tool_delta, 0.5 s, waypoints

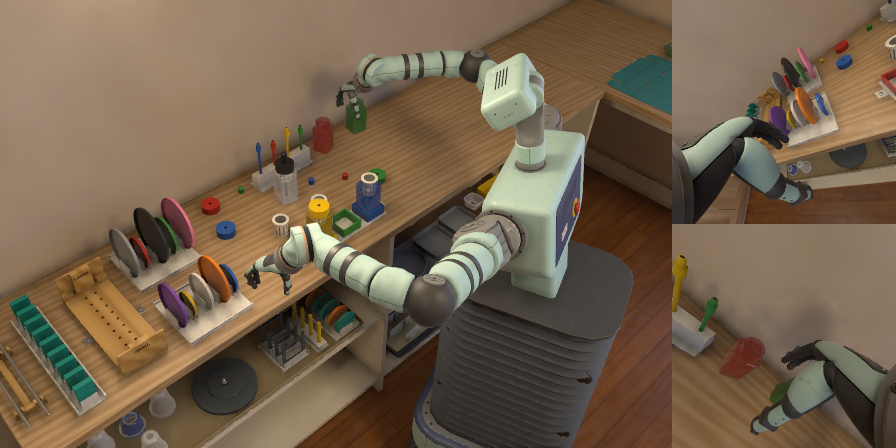R 39 1199 1808, 0 100 0, -59 0 81, 76, tips 13 -5 105, 20 84 105, 6 83 106. L -143 1160 1050, 0 100 0, 94 0 -34, 60, tips 13 -3 104, 20 -75 105, 6 -76 105. Base. Camera 1361, 0 68 73, 100 0 0

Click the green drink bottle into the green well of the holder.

R404590527499500500500t500500500i500500500m500500500 L500500500500500500501t500500500i500500500m500499500 B500500500
